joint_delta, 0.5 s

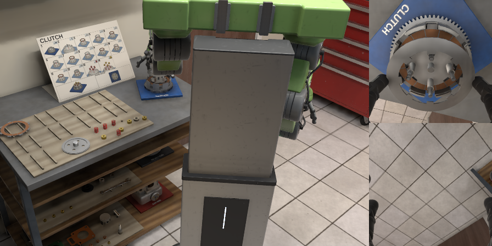R joints 20 -39 64 93 107 163 -4, 349 -297 85, 0 0 -100, 0 100 0, 126, tips 18 -74 147, 18 74 147, -18 74 147, -18 -74 147. L joints 11 46 11 46 132 131 2, 656 310 104, -1 1 -100, 48 88 0, 126, tips 18 98 131, 18 -104 128, -18 -58 147, -18 60 147. Torso joints 729. Base. Camera -1082 102 976, 83 3 -55, 6 -100 3

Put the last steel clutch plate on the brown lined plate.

R500499500501500500500500 L504485475518550438537500t500500500i500499498m500513501r500488501 B500500500
